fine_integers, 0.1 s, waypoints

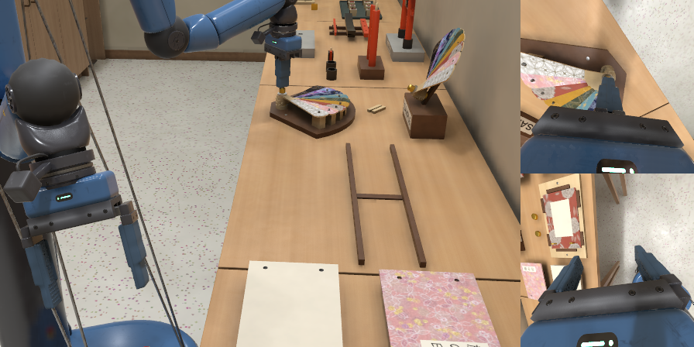R 355 -473 992, 31 -29 -91, -93 -30 -22, 94. L 354 522 901, 0 0 -100, -75 67 0, 0. Base. Camera 679 -992 1435, -22 86 -46, 97 25 0
35475,-47258,99243,24109,-18272,6637,9400,35425,52220,90144,-12850,28655,-37,0,0,0,0

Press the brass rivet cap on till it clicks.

35460,-47224,99186,24204,-18181,6642,9400,35373,52219,89483,-12841,28635,-27,0,-13,48,3
